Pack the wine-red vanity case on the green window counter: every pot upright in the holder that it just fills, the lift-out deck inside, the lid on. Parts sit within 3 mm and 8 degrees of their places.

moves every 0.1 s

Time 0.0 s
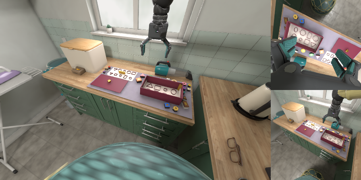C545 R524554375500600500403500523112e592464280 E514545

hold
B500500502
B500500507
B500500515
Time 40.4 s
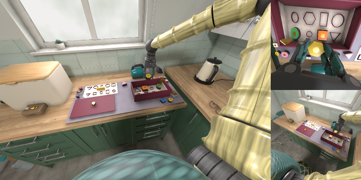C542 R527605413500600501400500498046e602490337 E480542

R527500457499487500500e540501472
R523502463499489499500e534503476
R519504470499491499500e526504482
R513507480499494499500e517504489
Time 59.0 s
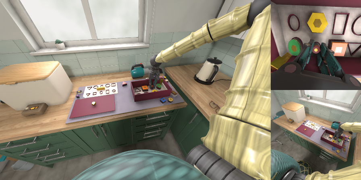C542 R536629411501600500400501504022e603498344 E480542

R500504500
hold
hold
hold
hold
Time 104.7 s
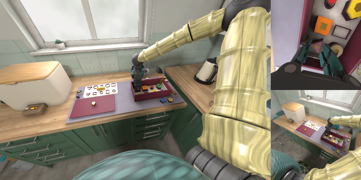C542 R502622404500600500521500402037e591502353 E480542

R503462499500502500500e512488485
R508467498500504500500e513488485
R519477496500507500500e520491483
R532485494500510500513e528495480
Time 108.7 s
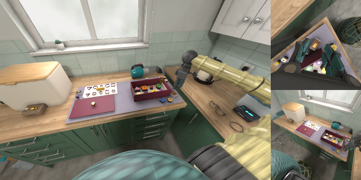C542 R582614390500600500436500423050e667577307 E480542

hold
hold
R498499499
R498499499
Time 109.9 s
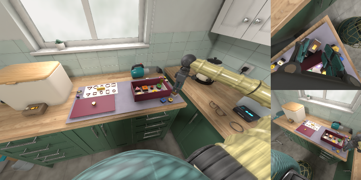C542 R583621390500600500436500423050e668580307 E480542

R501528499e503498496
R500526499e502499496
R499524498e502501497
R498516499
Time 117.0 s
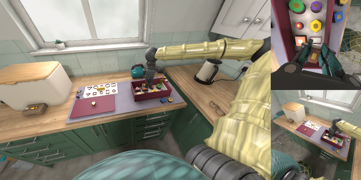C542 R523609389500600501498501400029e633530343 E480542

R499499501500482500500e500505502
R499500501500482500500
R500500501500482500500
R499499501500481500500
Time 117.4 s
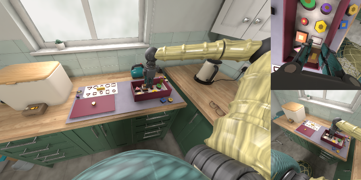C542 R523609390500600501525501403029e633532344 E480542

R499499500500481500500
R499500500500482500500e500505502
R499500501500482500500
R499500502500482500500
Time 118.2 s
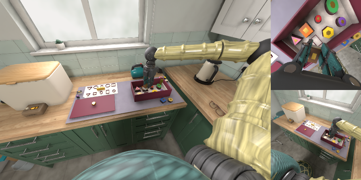C542 R523609391500600500571500429029e633534345 E480542

R500500501500482500500
R500499501500482500500
R499499501500481500500
R499500501500481500500e500504502
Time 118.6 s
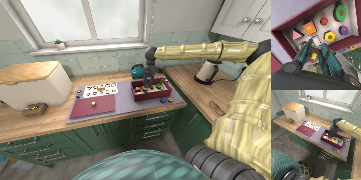C542 R523609392500600500589500455029e633535345 E480542

R499500501500482500500
R499500501501482500500
R499500501501482500500
R499499501500481500500
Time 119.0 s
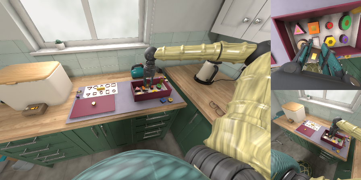C542 R523609392500600501598500478029e633536346 E480542

R499499502500481500500e499504502
R499500502500482500500
R500500502500482500500
R499499502500482500500
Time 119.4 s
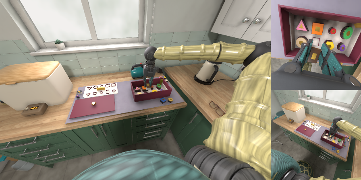C542 R523609393500600500600500506029e633537346 E480542

R499500502500487500500
R499501503500493500500
R499501503
hold
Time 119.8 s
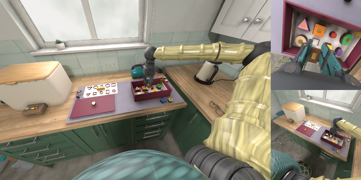C542 R522610395500600500597500523029e632537347 E480542

hold
hold
hold
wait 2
R499508499
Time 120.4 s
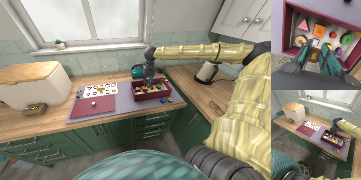C542 R522610395500600500597500523029e632537347 E480542

R499518499e499508504
R499529499e500512505
R500535500e498512506
R500532499e498510505
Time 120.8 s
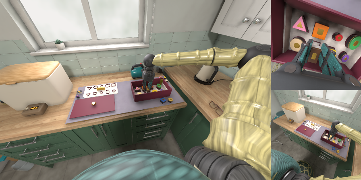C542 R522621395500600500597500523029e631541349 E480542

R500525499501500500500e498508504
R499517499e499506503
R499511499
R500507499
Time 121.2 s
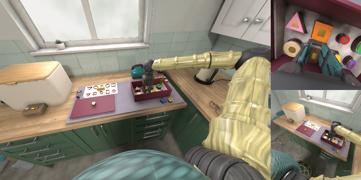C542 R522631394500600501597500523029e631544350 E480542

R500504500
hold
hold
R499500499500500500510
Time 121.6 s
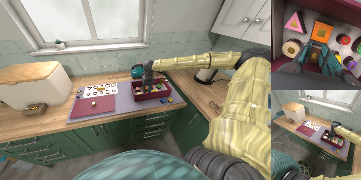C542 R522631395500600501597500523029e631544351 E480542

R499500499500500500506
hold
hold
hold
hold
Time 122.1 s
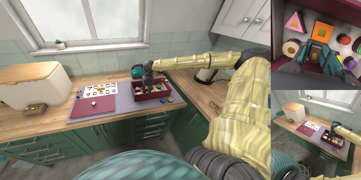C542 R522631394500600501597500523036e631544351 E480542

R500492500
R500483500
R499472500
R498464499
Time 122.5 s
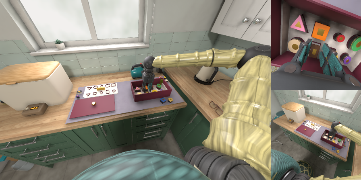C542 R522623395500600501597500523036e631542349 E480542

R496462500500502500500e499489496
R492466501500505500500e496489499
R481476502500509499500e483485508
R469485504500513499492e473482515
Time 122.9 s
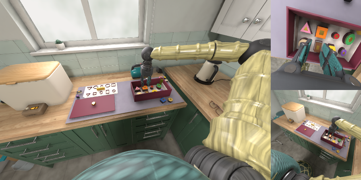C542 R518610395500600501599500515036e628536349 E480542

R459493505499516500500e463481520
R454497505500518500500e458482522
R453499505500518500500e456483521
R454500505500518500500e457486519
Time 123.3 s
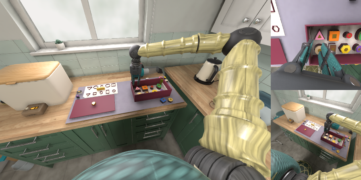C542 R497608397501600500599499486028e611528358 E480542

R455500505501519500500e458488517
R456500505501519501500
R457500504500519501500
R458500505500519500500
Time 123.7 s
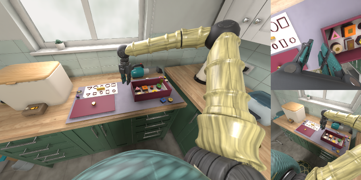C542 R478608399501600500591499458028e592522365 E480542

R459500505501518500500e460493510
R459500504501518501500e461495509
R459500504500519501500e460494507
R459500505500519500500e459495506
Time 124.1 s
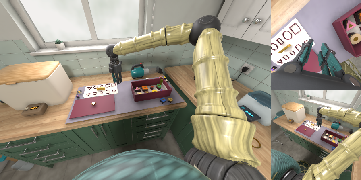C542 R462609401501600500578499437028e573519369 E480542

R458501505501519500500e458496505
R457501505501519501500e458497504
R457502505501518501500e457498503
R457505505501518500500e455500502
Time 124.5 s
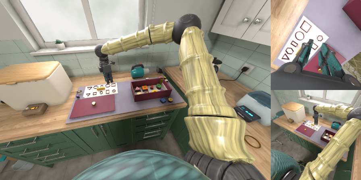C542 R444609403501600500557499418028e554518371 E480542

R454509505501519500500e453504501
R454512505500518501500
R461516505500516501500
R470520504501513500500
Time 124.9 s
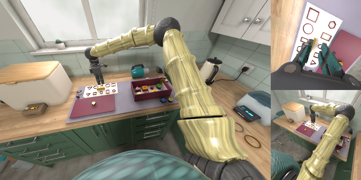C542 R423615405501600499531499405028e534521371 E480542

R481519502501509500500
R490515500501506501500
R498511501501504501500
R500507500e500505503
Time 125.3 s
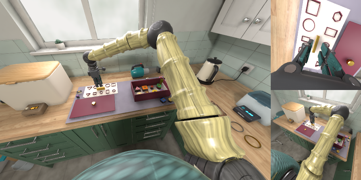C542 R419622406501600500522500402028e527523371 E480542

hold
hold
hold
hold
R501500500
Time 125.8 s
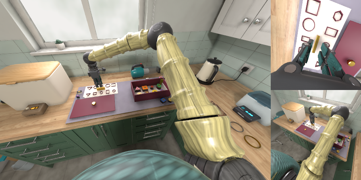C542 R419622406501600500522500403028e527525372 E480542

hold
R500500500
hold
hold
R500507500
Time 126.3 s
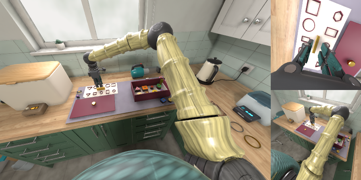C542 R419623406501600500522500403028e527525372 E480542

R500514500
R499518500
R499517500499500501500
R499514500
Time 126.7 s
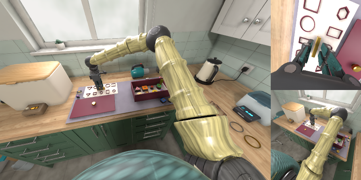C542 R419630406500600500522500403028e526528373 E480542

R500510500
R500507499
R500505499
hold
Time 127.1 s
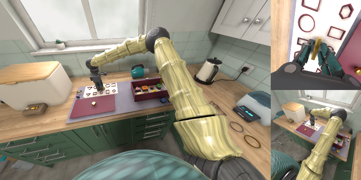C542 R419633406500600499522499403028e526529373 E480542

hold
R500499500501500500472
Re501502501
R500500500
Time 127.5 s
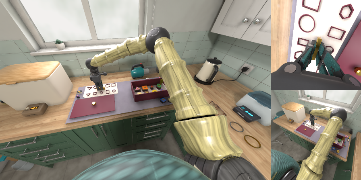C542 R419633406500600500522500403011e526529374 E480542

hold
hold
hold
R501493500
R500485500
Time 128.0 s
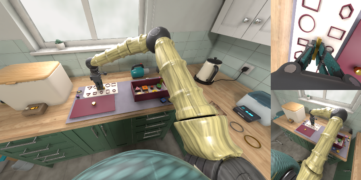C542 R419631406500600500522500403012e527529373 E480542

R499472499
R499463499e504484494
R499458500e506484494
R502463499499501500500
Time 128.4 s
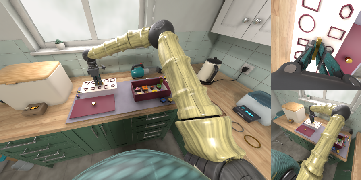C542 R419618406500600500522500403012e528523371 E480542

R509473500499507500500
R518483499500513500500
R524491498500516500500
R526495498500518499500e521489497
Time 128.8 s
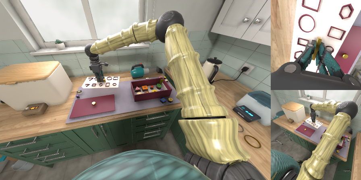C542 R427610406500600500502500400012e535515369 E480542

R525497498500518499500e520490497
R524498498500518500500
R524498498499518500500
R524498498499518500500
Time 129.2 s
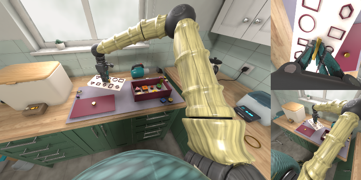C542 R438609405500600500475500403012e544511367 E480542

R524498499500518499500
R523499499500519499500
R521498498500518500500e516491494
R521499498500518500500e516492495
